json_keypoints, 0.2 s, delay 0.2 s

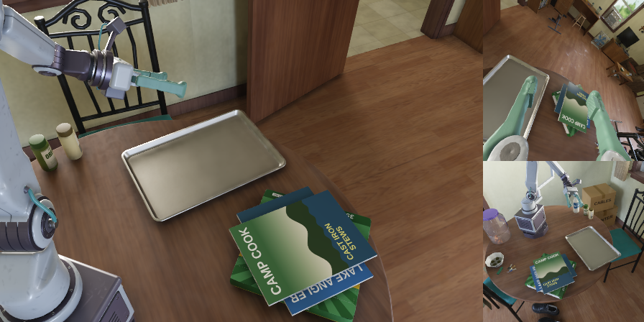R 407 -42 360, 58 -66 -48, -56 -75 35, 83. Camera -158 -398 862, 63 23 -75, 34 -94 0
{"arm": {"points": [337.2, 36.4, 417.6, 435.5, -3.7, 341.6, 378.0, -81.0, 377.7]}}

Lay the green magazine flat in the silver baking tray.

{"arm": {"points": [342.4, 8.9, 348.0, 408.9, -47.9, 253.9, 365.1, -110.1, 305.3]}}
